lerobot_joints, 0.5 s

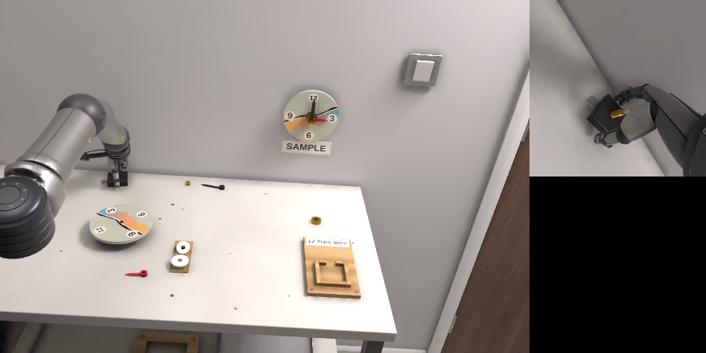R joints 104 19 4 55 14 -13 -31, 664 -286 20, 0 0 -100, 100 -3 0, 66, tips 13 0 104, 20 78 105, 5 79 105, -8 34 56. Torso joints 784. Base. Camera -615 -349 830, 81 -24 -54, -24 -97 6
{"j1.pos": 103.5, "j2.pos": 18.8, "j3.pos": 3.6, "j4.pos": 55.2, "j5.pos": 14.3, "j6.pos": -12.7, "j7.pos": -31.2, "grip.pos": 82, "thumb_x.pos": 12.6, "thumb_y.pos": 0.5, "thumb_z.pos": 104.4, "index_x.pos": 19.7, "index_y.pos": 78.5, "index_z.pos": 105.1, "middle_x.pos": 5.4, "middle_y.pos": 79.1, "middle_z.pos": 105.3, "ring_x.pos": -8.4, "ring_y.pos": 33.7, "ring_z.pos": 55.7, "t1.pos": 784.1, "forward.pos": 0.0, "left.pos": 0.0, "turn_left.pos": 0.0}

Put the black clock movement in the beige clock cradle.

{"j1.pos": 103.3, "j2.pos": 18.6, "j3.pos": 3.5, "j4.pos": 54.7, "j5.pos": 14.3, "j6.pos": -13.2, "j7.pos": -31.1, "grip.pos": 48, "thumb_x.pos": 12.7, "thumb_y.pos": 6.6, "thumb_z.pos": 104.4, "index_x.pos": 19.7, "index_y.pos": 71.8, "index_z.pos": 105.1, "middle_x.pos": 5.4, "middle_y.pos": 69.4, "middle_z.pos": 105.3, "ring_x.pos": -8.4, "ring_y.pos": 33.7, "ring_z.pos": 55.8, "t1.pos": 784.1, "forward.pos": -0.1, "left.pos": 0.0, "turn_left.pos": 0.0}
